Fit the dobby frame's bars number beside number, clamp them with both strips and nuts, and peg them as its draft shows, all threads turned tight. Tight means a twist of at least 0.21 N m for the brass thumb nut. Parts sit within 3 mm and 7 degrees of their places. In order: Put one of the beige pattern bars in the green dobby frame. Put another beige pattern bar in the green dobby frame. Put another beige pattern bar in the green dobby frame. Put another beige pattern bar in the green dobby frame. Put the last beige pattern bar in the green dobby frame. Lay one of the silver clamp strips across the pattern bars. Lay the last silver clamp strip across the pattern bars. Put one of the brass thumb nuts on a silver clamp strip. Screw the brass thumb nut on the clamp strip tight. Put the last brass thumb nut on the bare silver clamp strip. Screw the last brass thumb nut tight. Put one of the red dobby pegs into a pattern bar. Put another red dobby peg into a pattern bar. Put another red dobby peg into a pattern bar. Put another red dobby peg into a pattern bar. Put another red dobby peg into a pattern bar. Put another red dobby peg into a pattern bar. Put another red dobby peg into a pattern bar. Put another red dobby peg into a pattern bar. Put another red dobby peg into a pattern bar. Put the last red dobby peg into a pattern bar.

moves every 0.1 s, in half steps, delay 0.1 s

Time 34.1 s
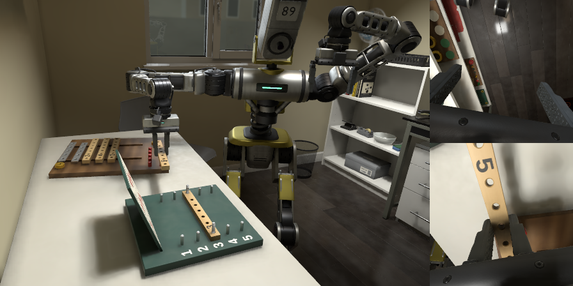C520 R462600481500600501405500470023e426552539 L590544493500600500600500497110e654502524

R581498419498496500500e538498398
R581500419498494500500
R579500419498494500500
R579500419500494500500
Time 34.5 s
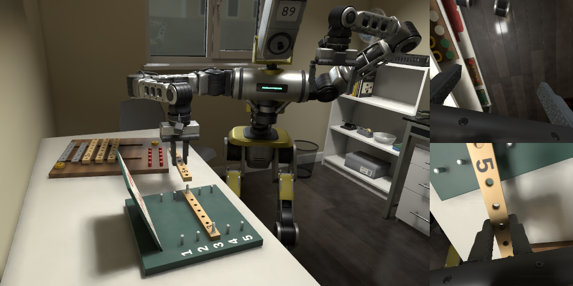C520 R479600463500600500406500466023e436552518 L590544493500600500600500497110e654502524

R581500419500494500500
R581500419498494500500
R581500419498494500500
R579500419
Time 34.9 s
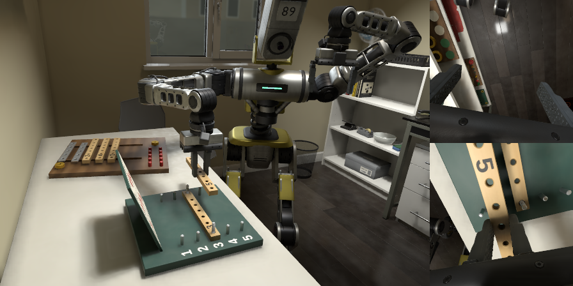C520 R496600446500600501407500463023e453552500 L590544493500600500600500497110e654502524

R569498427498496500500
R553498444498496500500
R532498464
R514500485
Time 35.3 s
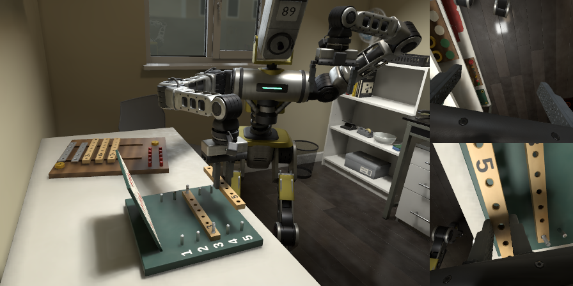C520 R509600433500600501408500460023e469551491 L590544493500600500600500497110e654502524

hold
hold
hold
hold
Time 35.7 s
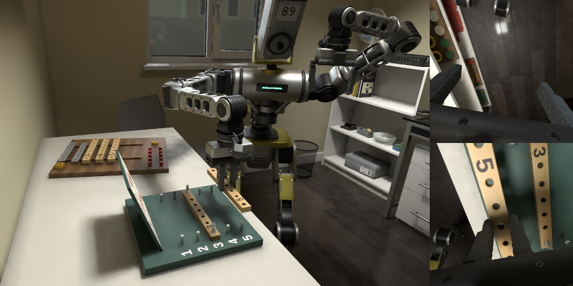C520 R510600432500600500408500460023e469551491 L590544493499600500600501497110e654502524

R500518500
R500536500
R498544500
R500542500
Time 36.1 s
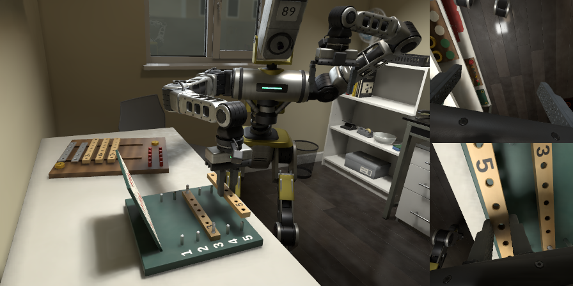C520 R510605432500600500408500460023e469553491 L590544493499600500600501497110e654502524

R500536500
R500532500500498500500
R500528500
R500526500
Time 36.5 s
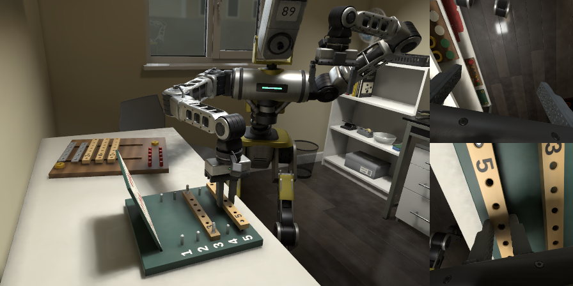C520 R510613432500600500409500459023e469557491 L590544493499600500600501497110e654502524

R500516500
R500506500
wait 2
R500502500500500500510
R500502500500500500504
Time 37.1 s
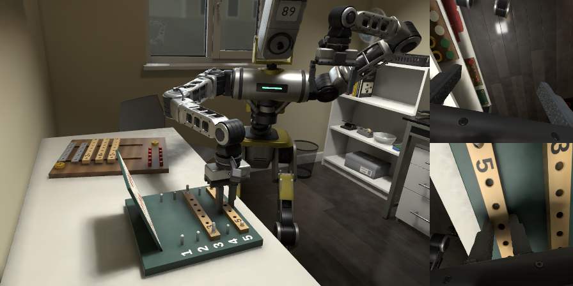C520 R510615432500600500409500459023e470558491 L590544493499600500600501497110e654502524

hold
hold
hold
hold
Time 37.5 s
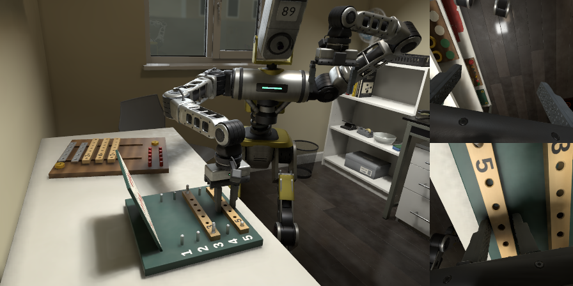C520 R510616432500600500409500459033e470558491 L590544493499600500600501497110e654502524

hold
hold
R500486500
R500464500
R490442508
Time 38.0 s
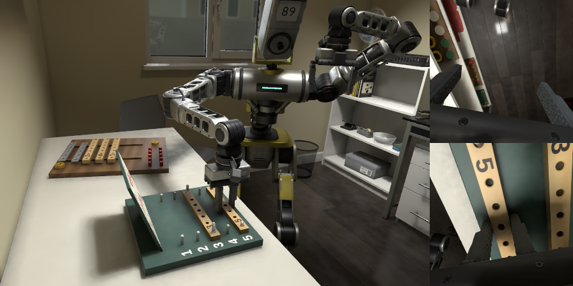C520 R510614432500600500409500459027e469557491 L590544493499600500600501497110e654502524

R472428525500502500500
R450436544500504500500
R432464561500504500500
R421484571500504500500
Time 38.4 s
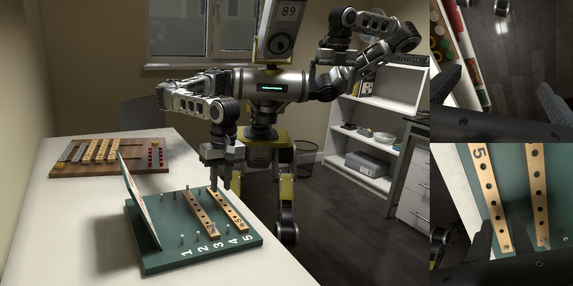C520 R503601438500600499408500461027e457552497 L590544493499600500600501497110e654502524

R417490574502506498500
R418492575502506498500e418494575
R418492575502504500500e428494579
R417492574502504500500e435496584
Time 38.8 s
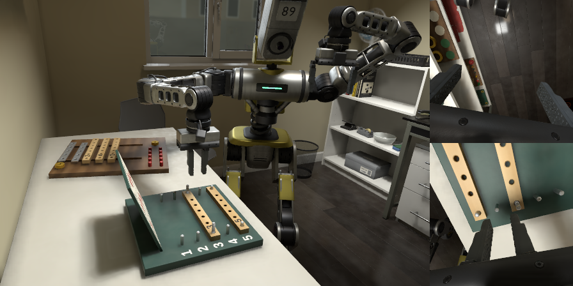C520 R485598454500600499407500464027e440551513 L590544493499600500600501497110e654502524

R417494574502504500500e442498588
R417496574500504500500
R418498575500506500500
R418500575502506500500
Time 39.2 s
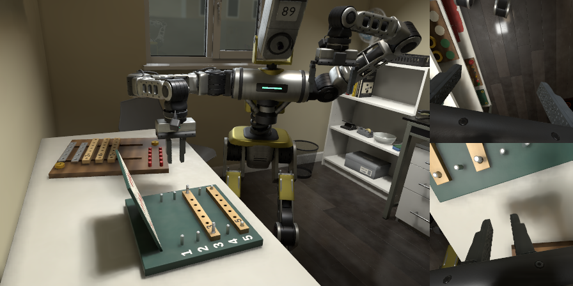C520 R468597469500600499406500467027e428551533 L590544493499600500600501497110e654502524

R418502575502504500500
R417504574502504500500
R417506574502506500500
R419510573
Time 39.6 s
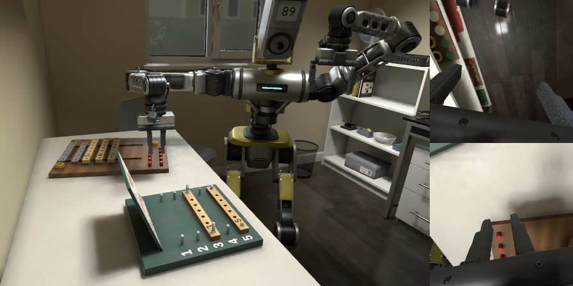C520 R450598485500600500404500471027e423551555 L590544493499600500600501497110e654502524

R419512573500504500500
R417512572500504500500
R417514574500506500500e512498586
R419516573500506500500e516502579
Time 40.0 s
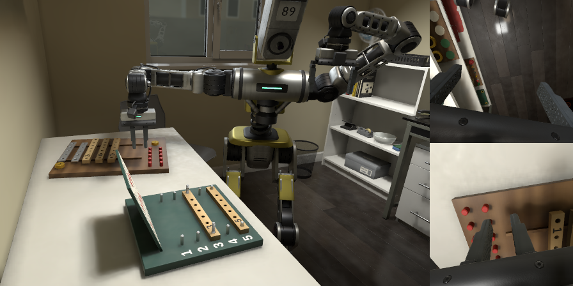C520 R432600501501600500403500474027e425550575 L590544493499600500600501497110e654502524

R419516573e519502572
R419516573502504502500e521498564
R419516573502506502500e521498556
R429514563e517500543
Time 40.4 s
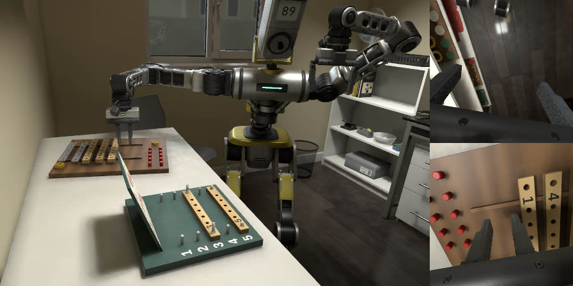C520 R417603514500600500403500477027e428550586 L590544493499600500600501497110e654502524

R447510548500504500500
R467508530
R485504513
hold
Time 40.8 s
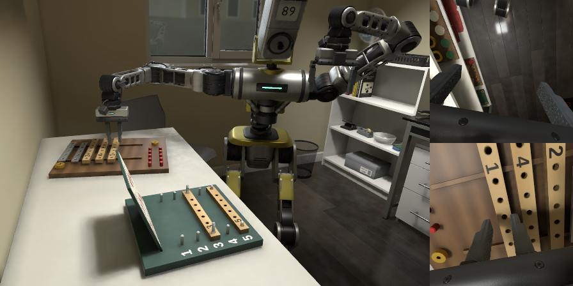C520 R405606525500600500402500480027e431550593 L590544493499600500600501497110e654502524

hold
hold
hold
R500518500500500500504
R500538502
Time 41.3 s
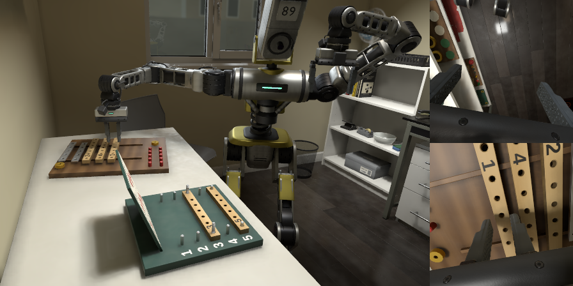C520 R405606525500600500402500480028e431550593 L590544493499600500600501497110e654502524

R500544502
R500536500
R500520500
R500508500
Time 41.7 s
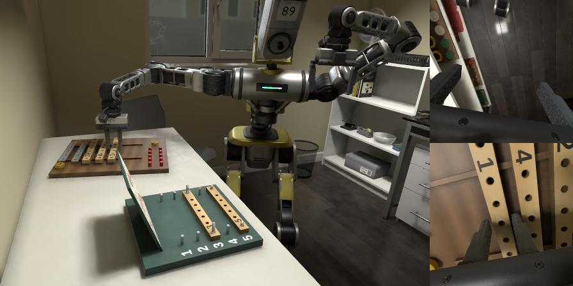C520 R405614525500600500402500480031e431550592 L590544493499600500600501497110e654502524

hold
hold
R500498500500500500469
hold
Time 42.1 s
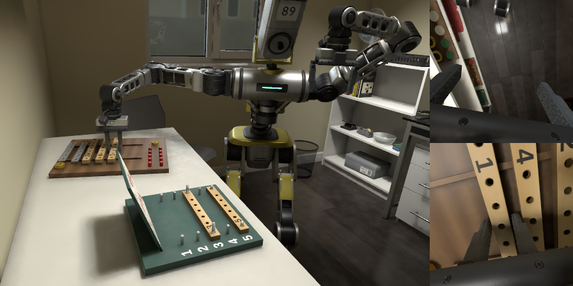C520 R405615526500600500402500480031e431550592 L590544493499600500600501497110e654502524

hold
hold
R500496500
R500476500
R505454497e502502502
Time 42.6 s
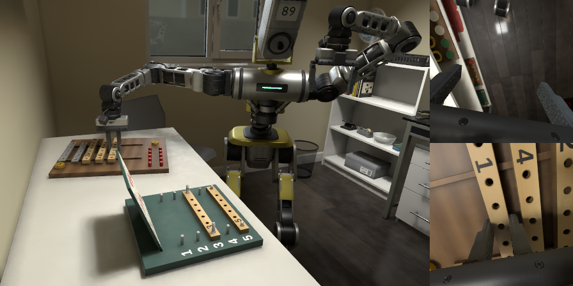C520 R405614525500600500402500480023e431549592 L590544493499600500600501497110e654502524

R519436478e496504491
R534434456500498500500e487506473
R551456433500496500500
R564484420500494500500
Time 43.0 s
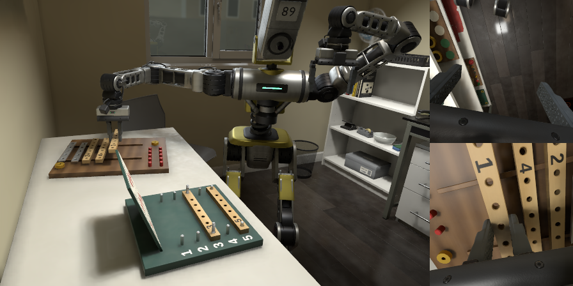C520 R410601519500600500402500479023e429550587 L590544493499600500600501497110e654502524

R570498415500494500500
R570500413500494500500
R570500413
R568500412500496500500
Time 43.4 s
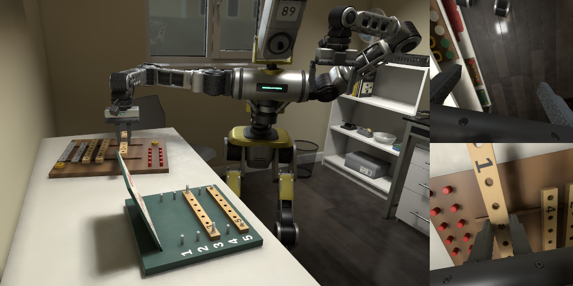C520 R423600504500600500403500475023e425550575 L590544493499600500600500497110e654502524

R564500410498494500500
R563500409498494500500
R561500409500494500500
R559500406500494500500
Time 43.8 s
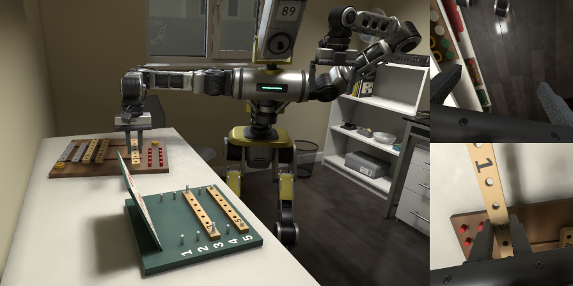C520 R438600482500600500404500471023e424551550 L590544493499600500600500497110e654502524

R558500404
R557500406498496500500e530498400
R555500405498494500500e537496404
R554498403498494500500e545494403
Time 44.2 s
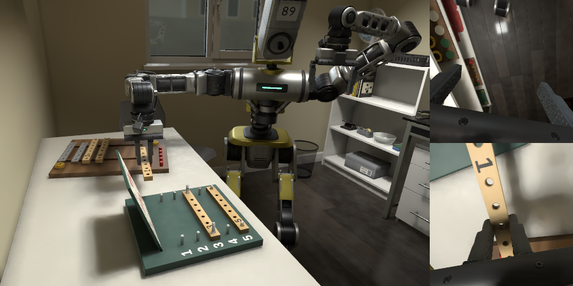C520 R451600462500600500405500468023e430552528 L590544493500600500600500497110e654502524

R552500403500494500500
R552498403498494500500
R552500403498494502500
R552500403
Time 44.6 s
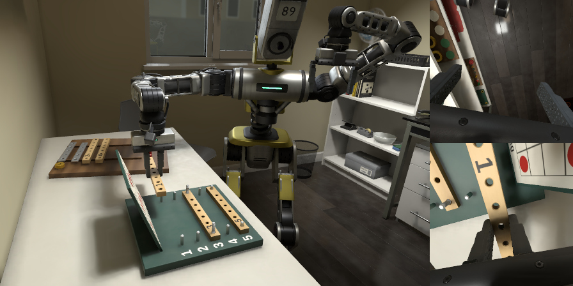C520 R462600441500600500407501464023e444551508 L590544493499600500600501497110e654502524

R548500408500496500500
R543500413498494500500
R536500426
R529500441498496502500
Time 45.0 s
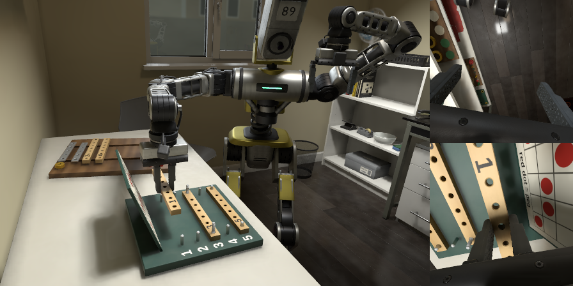C520 R472600422500600500408501461023e466550492 L590544493500600500600500497110e654502524

R518500465
hold
R497498497500500500500
hold
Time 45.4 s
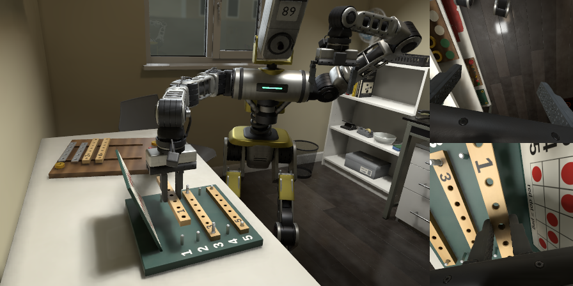C520 R476600416500600500409500459023e476549489 L590544493500600500600500497110e654502524

R500500500
hold
R498514502
R500532502
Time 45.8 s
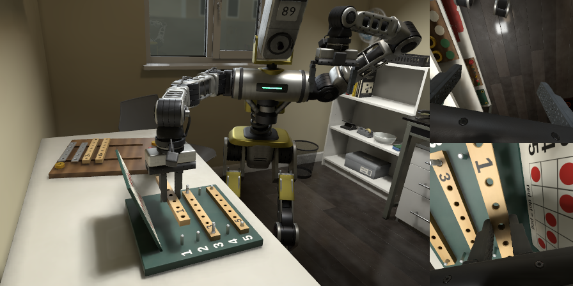C520 R475601416500600500409500459023e476550488 L590544493499600500600501497110e654502524

R500542500
R500542500
R500538500
R500534500
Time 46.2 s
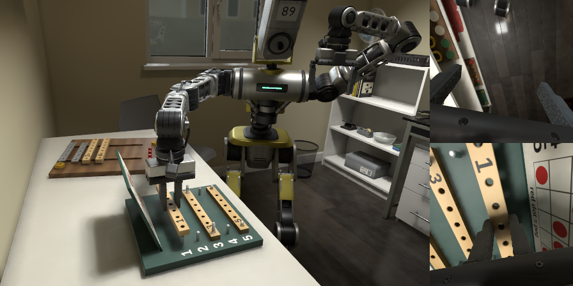C520 R476609416500600500409500459023e476554489 L590544493499600500600501497110e654502524

R500530500
R500528500
R500520500
R500508500
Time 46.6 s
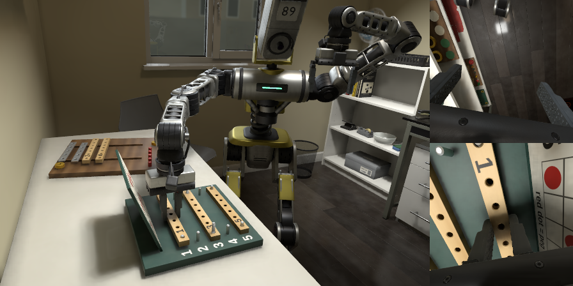C520 R475615416500600500409500459023e477556489 L590544493499600500600501497110e654502524

hold
hold
R500502500500500500510
R500502500500500500504
hold
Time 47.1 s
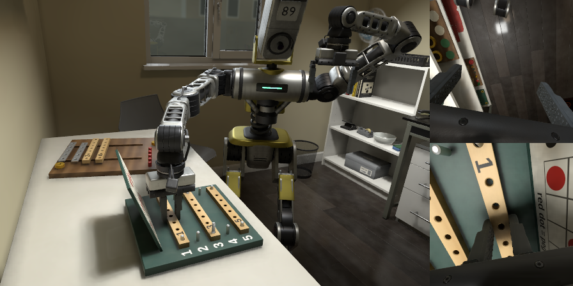C520 R475616416500600500409500459031e477557488 L590544493499600500600501497110e654502524

hold
R500492500
R500470500
R497446503
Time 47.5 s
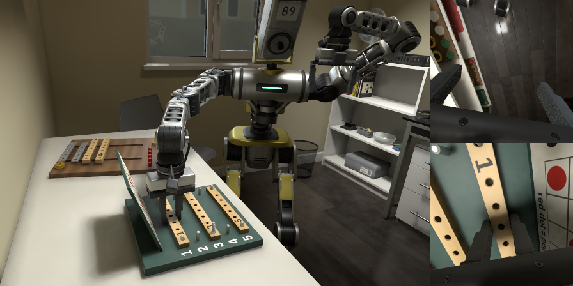C520 R475615416500600500409500459027e477557489 L590544493499600500600501497110e654502524

R487436522500502500500
R475438540
R460452561500504500500
R452472580500506498500
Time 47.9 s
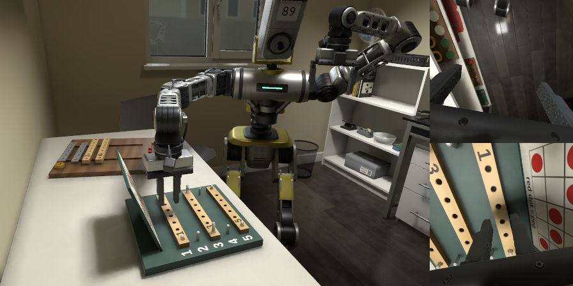C520 R472602422500600500408499460027e460551495 L590544493499600500600501497110e654502524

R445486593500506498500
R442488598500506498500
R442488600502504500500
R440492600502504500500
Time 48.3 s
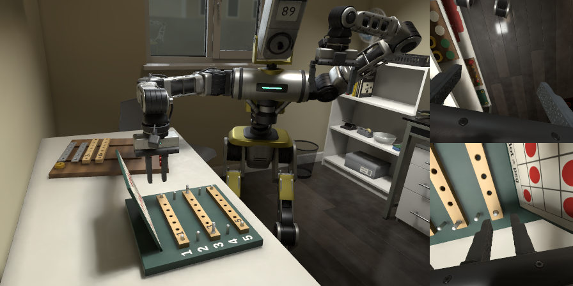C520 R460598441500600499407500464027e439551514 L590544493499600500600501497110e654502524

R438496597502506498500
R434496596502506498500
R433498594502506500500
R433502594500506500500
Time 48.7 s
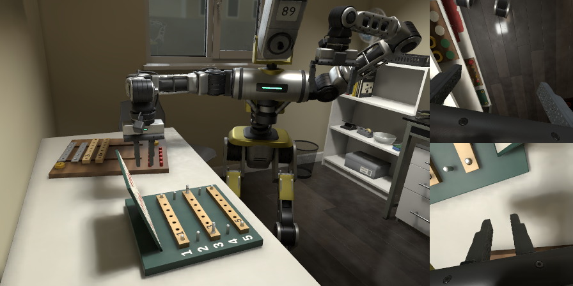C520 R448597459500600499405500467027e430551529 L590544493499600500600501497110e654502524

R431506592
R429508591502504498500
R428510589502506498500
R428512587502506500500
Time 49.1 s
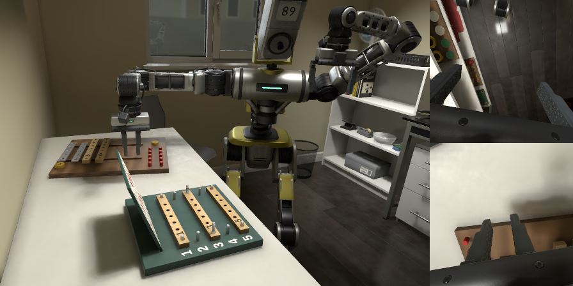C520 R432598481500600500404500471027e423551555 L590544493499600500600501497110e654502524

R426514586500506500500
R426514586e505498583
R424516586500504500500e510502578
R424516586502506500500e513502570
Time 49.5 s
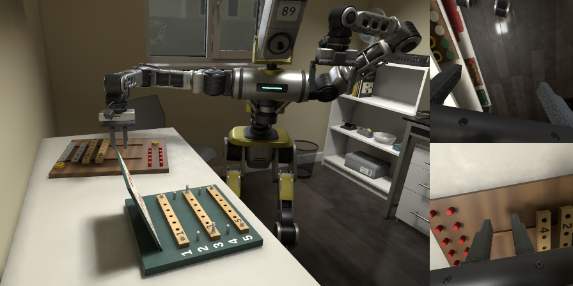C520 R416601500500600500403500475027e425550574 L590544493499600500600501497110e654502524

R424518586502506500500
R427518584500506500500
R437514572
R451510555500502502500
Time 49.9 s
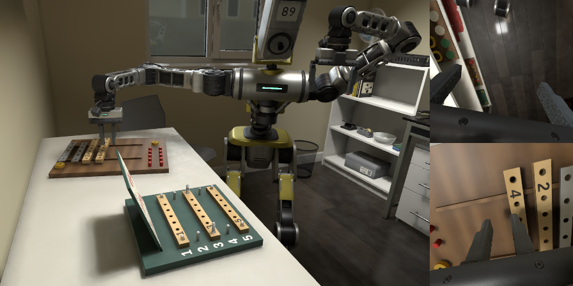C520 R400605518501600500402501479027e428549586 L590544493499600500600501497110e654502524

R470506533502502502500
R487502514
hold
R500500500500500500500
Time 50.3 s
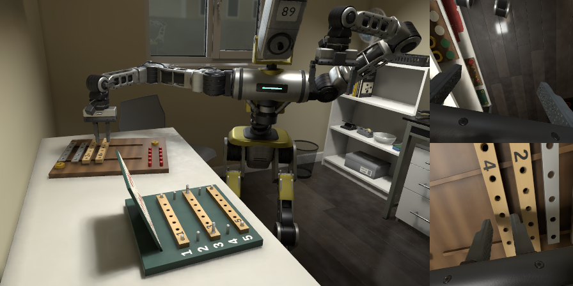C520 R395606524500600500402500480027e429549588 L590544493499600500600501497110e654502524

R500500500500500500505
R500512500
R500530500
R500542500e498510500
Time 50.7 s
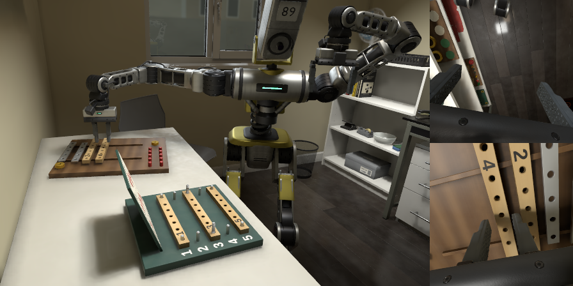C520 R395607524500600500402500480032e429549587 L590544493499600500600501497110e654502524

R500540500
R498528498
hold
R500502500
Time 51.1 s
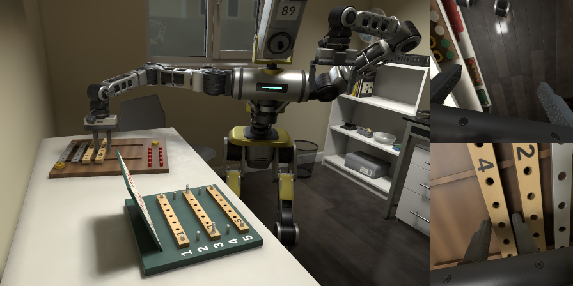C520 R395615524500600500402500480032e428550587 L590544493499600500600501497110e654502524

hold
R500500500500500500468
R500500500
hold
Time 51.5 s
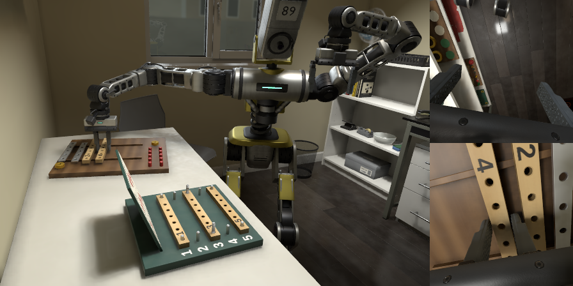C520 R395615524500600500402500480023e428550587 L590544493499600500600501497110e654502524

hold
hold
R500484500
R500462500
R513442488
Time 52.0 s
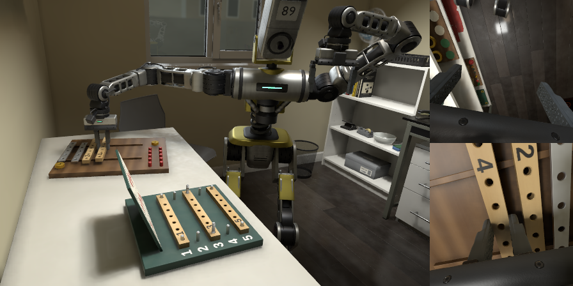C520 R395612524500600500402500480023e428550587 L590544493499600500600501497110e654502524

R535432469500498500500
R556446449500496500500
R572474434500496500500
R581494427500496498500e485508456
